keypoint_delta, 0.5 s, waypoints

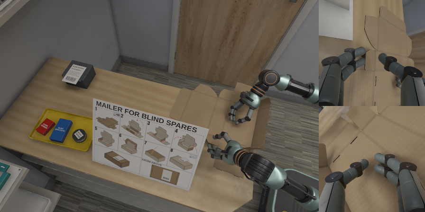R 366 879 482, -51 67 -53, -44 32 84, 10, tips 0 -15 145, 12 13 147, -12 12 145. L 237 830 348, -36 67 64, 31 -57 76, 23, tips 0 21 145, 12 -20 147, -12 -19 146. Base. Camera 905, 1 84 53, 100 -1 0

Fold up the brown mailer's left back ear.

R501519500512495483496509513t500500500i500500500m500536507 L505539523501498504499503497t500500500i500500500m500501500 B500500500
